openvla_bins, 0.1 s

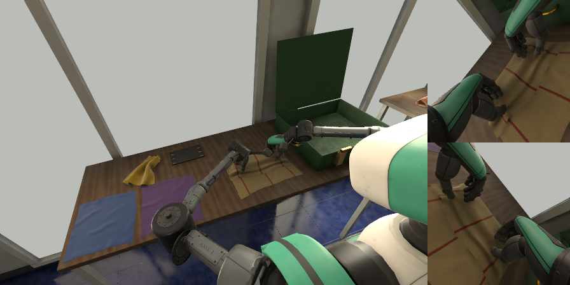R 276 63 937, 7 76 65, -66 -46 60, 20, tips 15 29 124, 21 64 125, 4 64 126, -13 65 121, -28 67 110. L 132 107 902, 9 76 64, -12 65 -75, 20, tips 15 -29 125, 21 -63 125, 3 -65 126, -13 -65 122, -28 -67 109. Base. Camera 700, -8 -77 -63

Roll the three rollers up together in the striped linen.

127 127 130 128 128 128 53 128 128 128 128 128 128 128 128 128 128 128 128 128 128 128 127 126 130 128 128 128 56 128 128 128 128 128 128 129 129 128 128 128 128 128 128 128 128 128 128
